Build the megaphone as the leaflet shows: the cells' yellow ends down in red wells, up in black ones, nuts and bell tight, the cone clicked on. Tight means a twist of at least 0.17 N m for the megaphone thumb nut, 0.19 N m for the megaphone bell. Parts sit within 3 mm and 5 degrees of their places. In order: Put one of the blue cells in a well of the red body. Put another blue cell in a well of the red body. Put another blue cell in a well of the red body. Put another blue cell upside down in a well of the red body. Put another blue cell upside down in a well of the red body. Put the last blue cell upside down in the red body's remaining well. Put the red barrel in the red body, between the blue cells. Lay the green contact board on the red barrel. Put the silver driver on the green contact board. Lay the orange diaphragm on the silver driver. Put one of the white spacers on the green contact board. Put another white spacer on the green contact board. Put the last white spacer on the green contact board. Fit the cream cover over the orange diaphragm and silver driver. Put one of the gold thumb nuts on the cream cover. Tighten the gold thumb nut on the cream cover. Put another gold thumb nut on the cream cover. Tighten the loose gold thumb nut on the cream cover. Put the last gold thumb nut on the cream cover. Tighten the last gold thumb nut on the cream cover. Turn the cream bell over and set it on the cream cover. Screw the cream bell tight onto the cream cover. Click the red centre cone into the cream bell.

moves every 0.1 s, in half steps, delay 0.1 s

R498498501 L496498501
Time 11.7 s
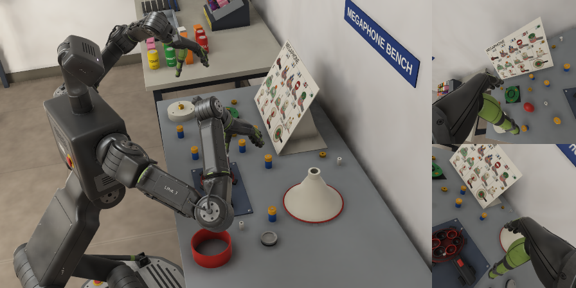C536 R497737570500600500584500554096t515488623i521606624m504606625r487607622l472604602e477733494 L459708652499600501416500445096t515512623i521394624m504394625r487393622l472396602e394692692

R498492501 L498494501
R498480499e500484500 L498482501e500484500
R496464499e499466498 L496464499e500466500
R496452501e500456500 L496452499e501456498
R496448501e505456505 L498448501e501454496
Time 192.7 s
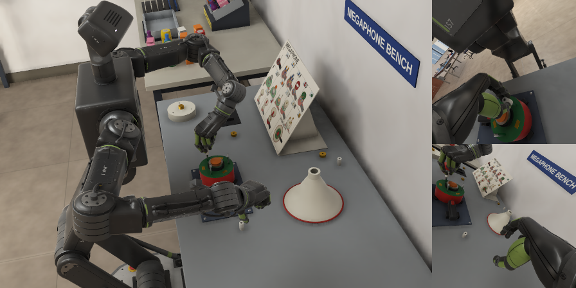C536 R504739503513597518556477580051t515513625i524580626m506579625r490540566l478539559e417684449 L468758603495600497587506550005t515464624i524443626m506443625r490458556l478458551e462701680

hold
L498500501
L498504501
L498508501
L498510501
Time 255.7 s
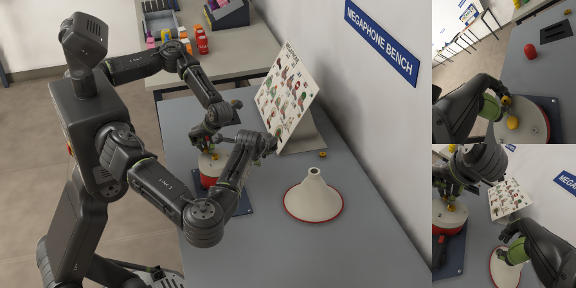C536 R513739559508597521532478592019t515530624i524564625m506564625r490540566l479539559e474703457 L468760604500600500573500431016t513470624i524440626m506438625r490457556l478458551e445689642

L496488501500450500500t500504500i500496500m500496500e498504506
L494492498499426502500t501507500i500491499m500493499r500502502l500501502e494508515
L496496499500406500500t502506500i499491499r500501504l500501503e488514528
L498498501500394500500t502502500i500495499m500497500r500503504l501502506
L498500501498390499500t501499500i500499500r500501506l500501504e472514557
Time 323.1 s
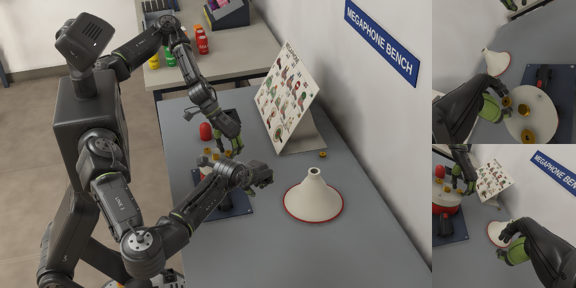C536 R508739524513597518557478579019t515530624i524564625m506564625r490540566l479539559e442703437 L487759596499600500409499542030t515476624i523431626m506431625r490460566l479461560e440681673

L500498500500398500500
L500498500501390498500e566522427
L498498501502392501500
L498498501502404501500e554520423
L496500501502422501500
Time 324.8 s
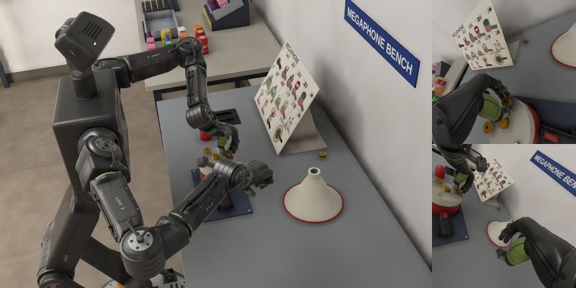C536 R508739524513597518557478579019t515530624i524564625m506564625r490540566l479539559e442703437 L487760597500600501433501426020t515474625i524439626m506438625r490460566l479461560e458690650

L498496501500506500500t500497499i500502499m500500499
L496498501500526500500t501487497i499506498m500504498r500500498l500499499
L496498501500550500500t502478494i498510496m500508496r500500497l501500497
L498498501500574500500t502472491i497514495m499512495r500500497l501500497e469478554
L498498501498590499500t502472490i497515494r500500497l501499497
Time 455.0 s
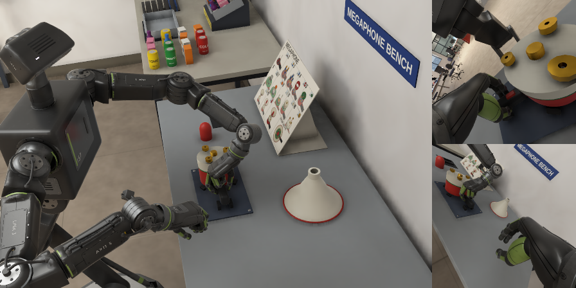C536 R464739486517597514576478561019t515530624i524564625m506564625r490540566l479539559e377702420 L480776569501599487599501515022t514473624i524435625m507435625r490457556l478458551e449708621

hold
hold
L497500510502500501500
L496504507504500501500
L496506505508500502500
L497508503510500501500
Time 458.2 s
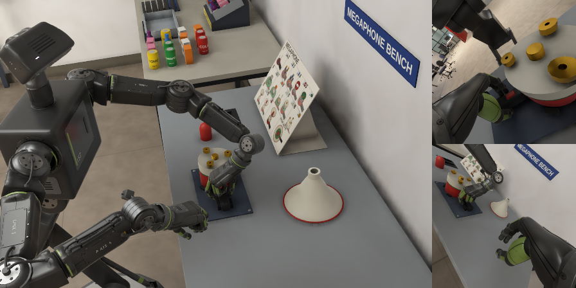C536 R464739486517597514576478561019t515530624i524564625m506564625r490540566l479539559e377702420 L480779568499600499599501515033t515477625i524429626m507429626r490460565l478460558e451708612

L496438501l501500501
L498430499500496500500
L498426501502488501500l500501501
L497426503500480500500e504460524
L496432507500476500500
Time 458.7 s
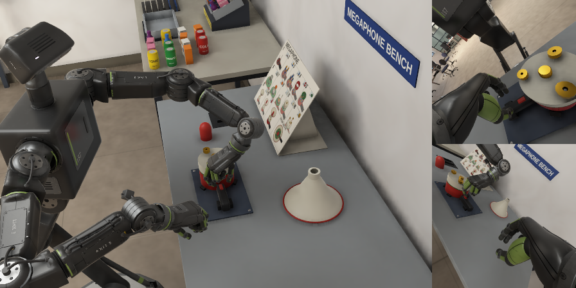C536 R464739486517597514576478561019t515530624i524564625m506564625r490540566l479539559e377702420 L480762567499600500598501521033t515477625i524429626m507429626r490459566l479461559e451698618

L492446514500474500500
L485466523500474500500
L481484532499474502500
L479496540499476502500
L476504543500478500500
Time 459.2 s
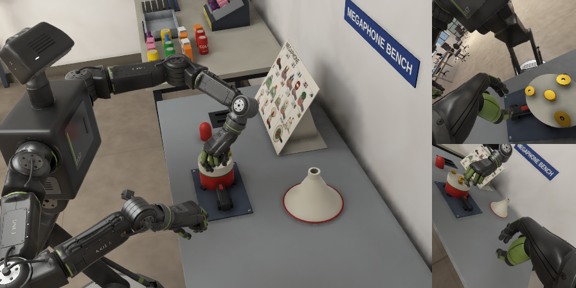C536 R464739486518597514576478561019t515530624i524564625m506564625r490540566l479539559e377702420 L477752573499600500590501544033t515477625i524429626m507429626r490459566l478461560e448694633

L476508543500478500500e475496562
L478506542500478500500
L480504536500480500500
L484502527498486499500
hold
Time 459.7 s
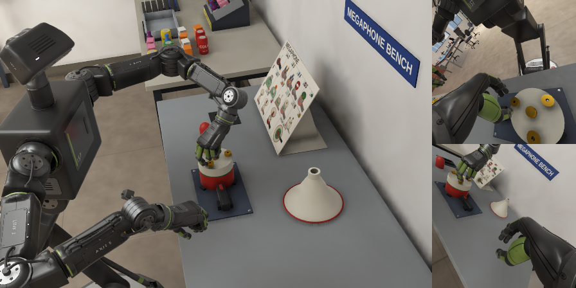C536 R464739486518597514576478561019t515530624i524564625m506564625r490540566l479539559e377703420 L471754583500600500579500561033t515477625i524429626m507429626r490459566l478461560e441694647

hold
hold
hold
hold
hold
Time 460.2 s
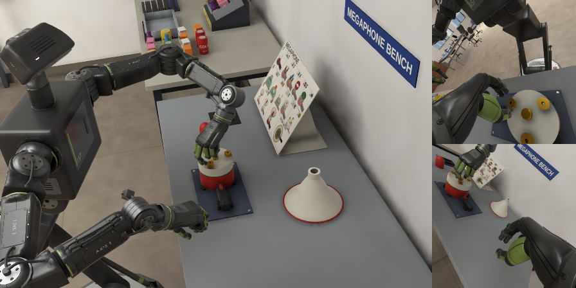C536 R464739486517597514576478561019t515530624i524564625m506564625r490540566l479539559e377703420 L471754584500600500579500562033t515477625i524429626m507429626r490459566l478461560e441694648

L498510501t500498500i500502500m500502500
L498522501502500501500
L498526501t500499500
L498522501
L498512501
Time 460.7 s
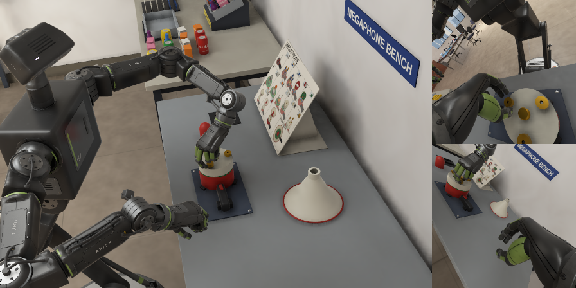C536 R464739486517597514576478561019t515530624i524564625m506564625r490540566l479539559e377703420 L471759584499600500579500562030t515476625i524431626m507431626r490459566l478461560e441697647

hold
hold
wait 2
L499500502t500495500i500506500m500506500
hold
L498500501499500502500t500495500i500506500m500506500
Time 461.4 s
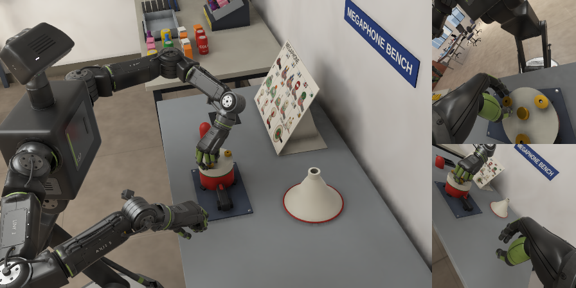C536 R464739486517597514576478561019t515530624i524564625m506564625r490540566l479539559e377703420 L471760584499600501579500562022t515473625i524435626m507435626r490459566l478461560e441697647

Lt500500499i500506500m500506500
Li500506500m500506500
L498500501498504499500m500501500
L499500502498520499500t501487497i499504498m499504497r500500499l501500499
L499498502501538498500t502476493i498508496m499509495r500500497l501500497
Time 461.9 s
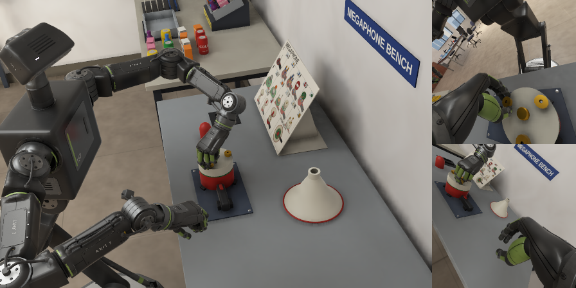C536 R464739486518597514576478561019t515530624i524564625m506564625r490540566l479539559e377703420 L471760584499600499582501557018t515473624i525440626m506440626r490460566l478461559e442698645

L499498502501546498500t502473492i497511496m499511495e521494460
L498498501500548500500t501474491i497512495m500511495r500500497l501500497
L496498501500550500500t499473490i497515494m500512494r500500497l501499497
L496498501500546500500r500500497
L498498501500528500500t495473489r500500497l500500498
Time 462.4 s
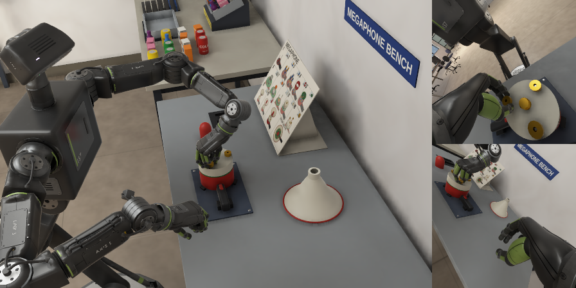C536 R464739486517597514576478561019t515530624i524564625m506564625r490540566l479539559e377703420 L471760584499600500599501516015t521470624i523439626m506442624r490460561l479460555e447697636

Lt493473489m500509495r500500497l500500498
L497498503500502500500
hold
L496496505500504500500t498474490m499508496r500499498l500499499
L496496507500514500500
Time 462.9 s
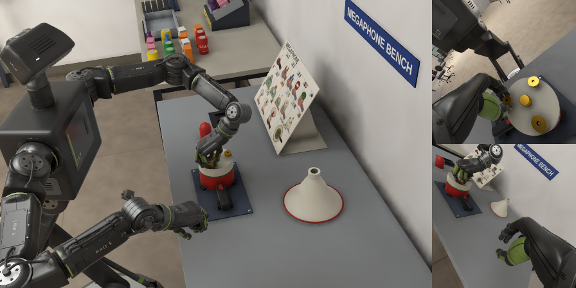C536 R464739486517597514576478561019t515530624i524564625m506564625r490540566l479539559e377703420 L471760583499600500599501511014t515470624i523438626m506443624r490460558l479460552e447697635

L498498508500526500500e504492485
L498498508500532500500i498517494m500508497r499499499l500499499
L498496508500530500500
L498498508501518498500
L498498508502508499500t496474490i498518493m500505497r500498499
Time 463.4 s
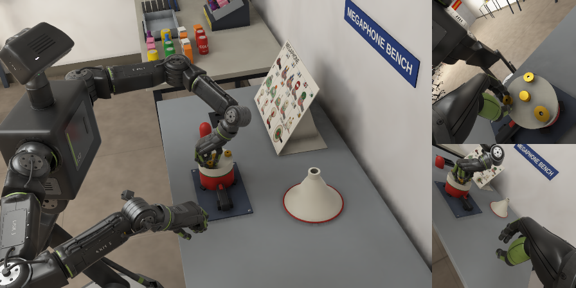C536 R464739486517597514576478561019t515530624i524564625m506564625r490540566l479539559e377703420 L471760583499600500599501489014t517470624i523437626m505444624r490458556l478459551e448696631

hold
hold
L498498508500508500500
L498498508500516500500
hold
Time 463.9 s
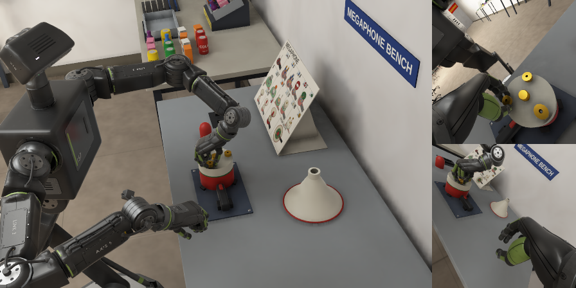C536 R464739486517597514576478561019t515530624i524564625m506564625r490540566l479539559e377703420 L471760584499600500598501483013t516469624i524438626m505443624r490457556l478458551e449696630

L496498505500506500500
hold
Lt495474490
L497498503500500500500
hold
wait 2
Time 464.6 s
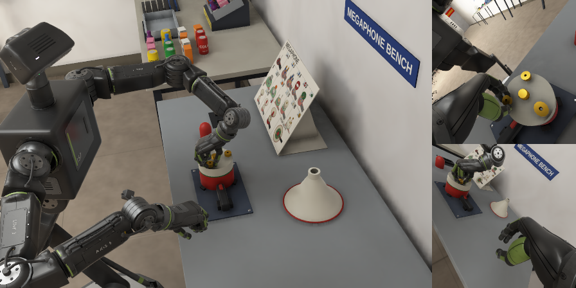C536 R464739486517597514576478561019t515530624i524564625m506564625r490540566l479539559e377703420 L471760584499600500598501481013t516469624i525438626m505443624r490457556l478458551e449696630

L498498501500500500500
Lt494474490
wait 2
Lt496476491m501505498
L497498503t496488496i498508497m501502499
L496498505t500501500i500499500m500499500
L498496508501502498500t500502500i500498500m499498500
Lt499504500i500496500m499495500
L498498506500502500500t499507500i500492500m500489500r500502502l500501501
Lt498507500i499494500m501487501r500501504l500501503
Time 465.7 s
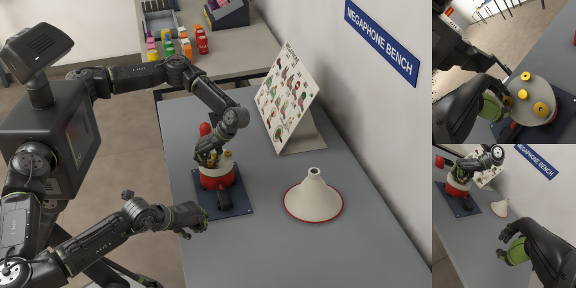C536 R464739486518597514576478561019t515530624i524564625m506564625r490540566l479539559e377703420 L471760584499600500598501480024t516475624i525433626m504437624r490457556l478459551e449696630

Lt499503500m502491501r500502507l501503504
Lt499500500m501497501l501501505
Lm501501500r500500504
Lt500499500r500500502l500500502
L498498501t500499500r500500502l500500502
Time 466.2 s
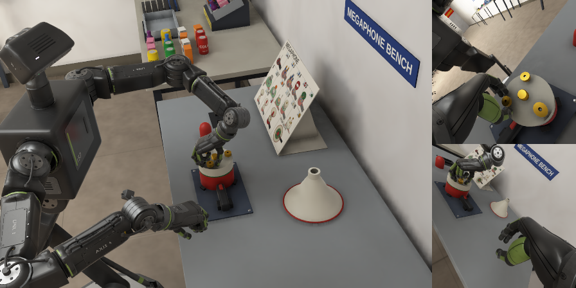C536 R464739486518597514576478561019t515530624i524564625m506564625r490540566l479539559e377703420 L471760584499600500598501480032t515477624i524429626m506430625r490459564l479461558e449696630

hold
Ll500500502
Lr500501501
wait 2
L498484501
L498470501
L499466502
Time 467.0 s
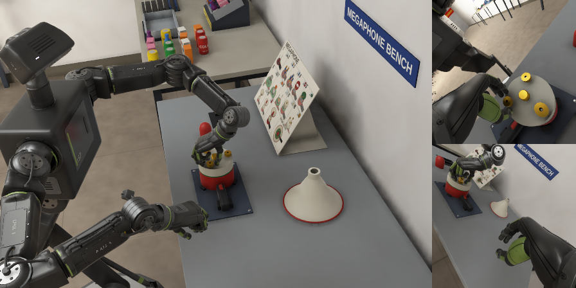C536 R464739486517597514576478561019t515530624i524564625m506564625r490540566l479539559e377703420 L471757584499600500598501480032t515477624i524429626m506430625r490460566l478461559e449695630

L497472503
L497482503
hold
hold
hold
hold
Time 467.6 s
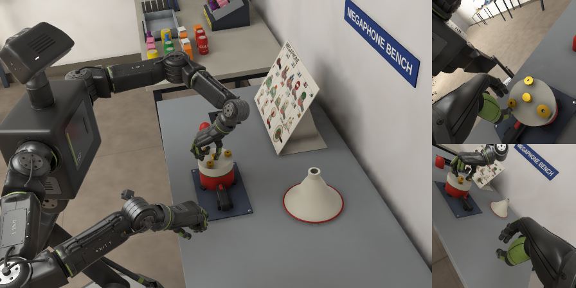C536 R464739486517597514576478561019t515530624i524564625m506564625r490540566l479539559e377703420 L471753584499600500598501480032t515477624i524429626m506430625r490460566l478461559e449693631

L490494522499484502500
L480490544498468501500
L470488564495454503500e464494588
L462486577495444505500e447494604
L460484585495438505500e433498610
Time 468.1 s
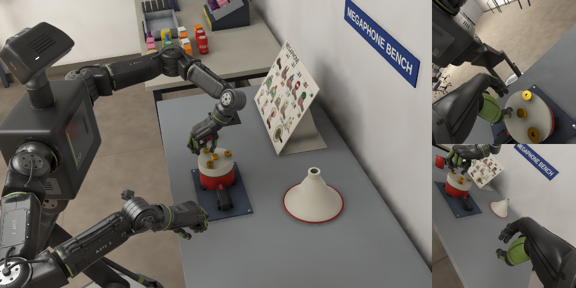C536 R464739486518597514576478561019t515530624i524564625m506564625r490540566l479539559e377703420 L465751596497600497599503513032t515477624i524429626m506430625r490460566l478461559e440693649

L461484583495438505500e422500603
L461484581492438506500e414500597
L461484581492440506500e404502588
L461484581495440505500e397502580
L460484580495438505500e390502568
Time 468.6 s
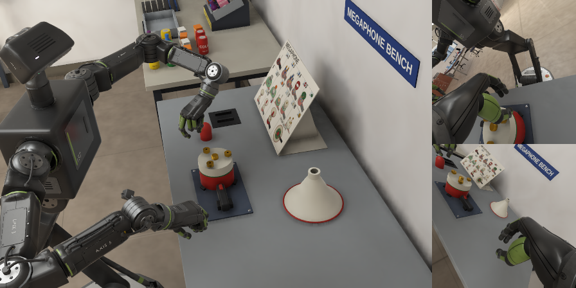C536 R464739486517597514576478561019t515530624i524564625m506564625r490540566l479539559e377703420 L455747618497599489576509565032t515477624i524429626m506430625r490460566l478461559e415693674

L460484580494440507500e387502556
L460484580494440507500e386502546
L461484581496438505500
L461484581495438505500
L460484580495440505500
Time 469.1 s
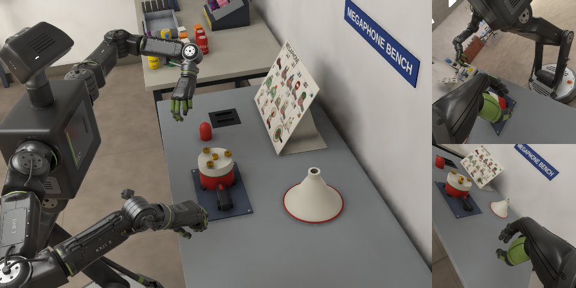C536 R464739487517597514576478561019t515530624i524564625m506564625r490540566l479539559e377703420 L444744640500599483527516595032t515477624i524429626m506430625r490460566l478461559e383693686

L460484578495440505500
L461486574495442505500e398506495
L464486571496444505500e405508491
L470488556496454505500e426506488
L479490540497468503500e449502490
